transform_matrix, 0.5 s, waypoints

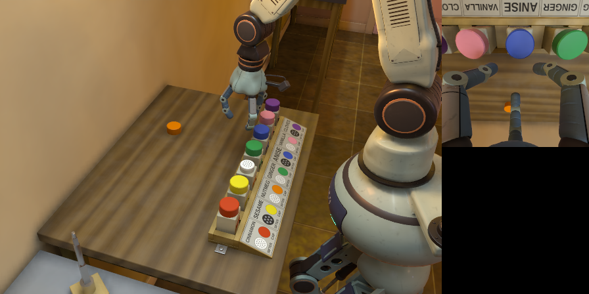R 307 -163 967, 2 -2 -100, 71 71 0, 62, tips 0 -39 147, 34 20 146, -34 20 146. Base. Camera 351 750 1570, 1 -79 -61, -100 -5 4
matrix: -0.707 0.707 0.017 0.307 0.707 0.707 -0.018 -0.163 -0.024 -0.001 -1.000 0.967; gripper: 0.062; thumb: 0.000 -0.039 0.147; index: 0.034 0.020 0.146; middle: -0.034 0.020 0.146
base: 0.000 0.000 0.000

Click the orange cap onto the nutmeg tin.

matrix: -0.707 0.707 0.004 0.478 0.707 0.707 -0.007 -0.232 -0.008 -0.002 -1.000 0.916
